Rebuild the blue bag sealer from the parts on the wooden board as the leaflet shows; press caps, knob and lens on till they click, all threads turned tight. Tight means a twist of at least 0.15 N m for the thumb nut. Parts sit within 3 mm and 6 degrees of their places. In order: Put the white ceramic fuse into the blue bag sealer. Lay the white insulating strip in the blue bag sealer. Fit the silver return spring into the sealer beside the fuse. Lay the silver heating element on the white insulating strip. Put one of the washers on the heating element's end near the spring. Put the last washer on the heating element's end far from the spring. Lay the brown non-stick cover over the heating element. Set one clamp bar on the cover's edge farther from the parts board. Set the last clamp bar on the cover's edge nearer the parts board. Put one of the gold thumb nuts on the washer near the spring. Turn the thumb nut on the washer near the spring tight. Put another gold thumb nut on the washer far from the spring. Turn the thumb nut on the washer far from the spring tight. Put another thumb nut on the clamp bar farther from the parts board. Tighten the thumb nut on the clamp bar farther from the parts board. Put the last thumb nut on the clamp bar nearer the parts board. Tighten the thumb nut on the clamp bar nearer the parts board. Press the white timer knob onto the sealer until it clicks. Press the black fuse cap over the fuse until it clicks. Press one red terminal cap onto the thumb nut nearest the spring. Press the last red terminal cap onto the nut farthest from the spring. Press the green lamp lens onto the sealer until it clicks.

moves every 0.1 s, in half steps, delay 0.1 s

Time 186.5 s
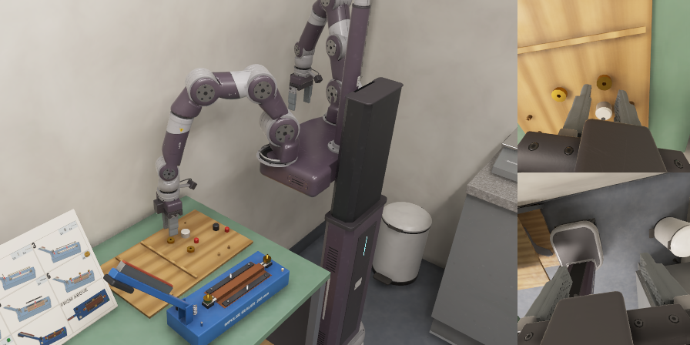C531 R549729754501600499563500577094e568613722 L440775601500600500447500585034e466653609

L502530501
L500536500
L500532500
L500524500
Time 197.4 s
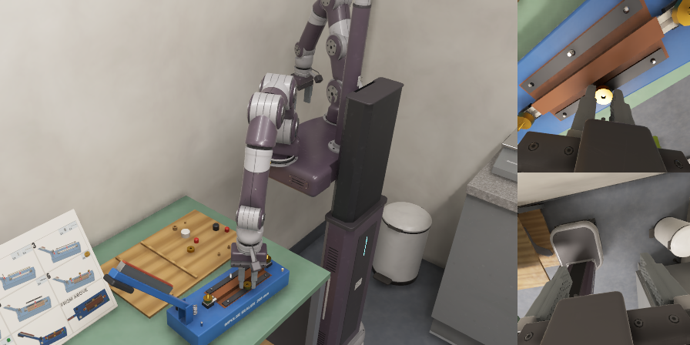C531 R549729754500600500563500577094e568613722 L503770535500600500600500503022e510651568

L500498500500486500509
L501498502500448500500
L501498502500408500500
L501496502498388499500
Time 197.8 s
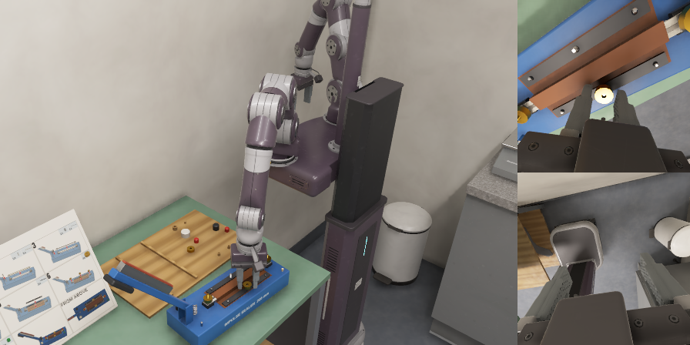C531 R549729754500600500563500577094e568613722 L503770535500600500598500519031e510651568

L499496502498386499500
L499498502500384500500
L499498502500384500500
L501498502500386500500
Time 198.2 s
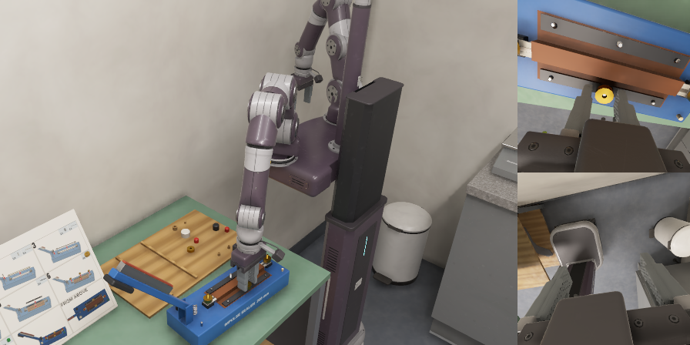C531 R549729754500600500563500577094e568613722 L503769535500600499553501585031e510651568

L499498502500384500500
L499498502500384500500
L499498502500384500500
L501498502500384500500
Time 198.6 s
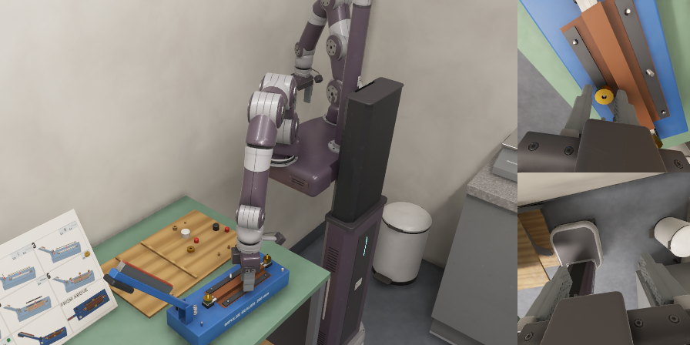C531 R549729754500600500563500577094e568613722 L503769535500600499473501596031e510650568

L501500502500386500500
L501500502500386500500
L499498502500386500500
L499498502500384500500
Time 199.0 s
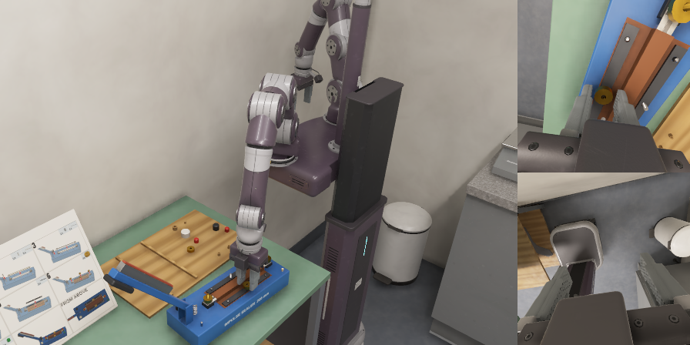C531 R549729754500600500563500577094e568613722 L503769535500600499410500544031e510650568

L499498502500384500500
L501498502500384500500
L502498501500386500500
L502498501500384500500
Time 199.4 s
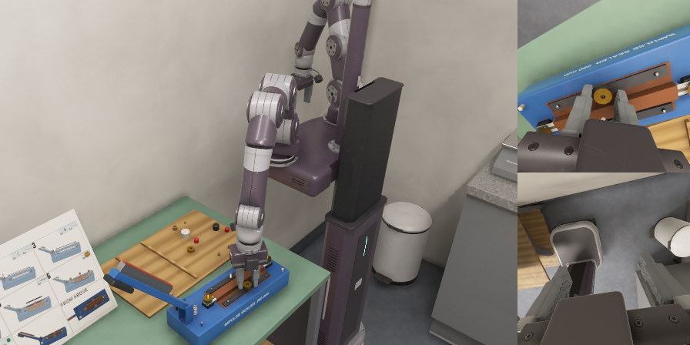C531 R549729754500600500563500577094e568613722 L503769535500600500407500463031e510650568

L499498502500384500500
L499498502500384500500
L499498502498384499500
L500500500498384499500
